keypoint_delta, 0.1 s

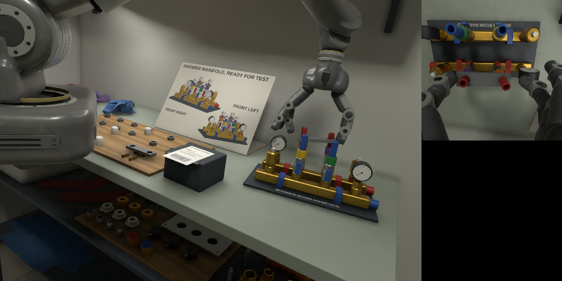R 298 173 752, -6 99 -12, -91 0 42, 105, tips 0 -71 176, 30 95 176, 0 58 178, -30 95 176. Camera 330, 3 30 95, 99 -12 0

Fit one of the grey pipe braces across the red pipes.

R447497509493502504502499502t500494501i500530480m500488500r500530481
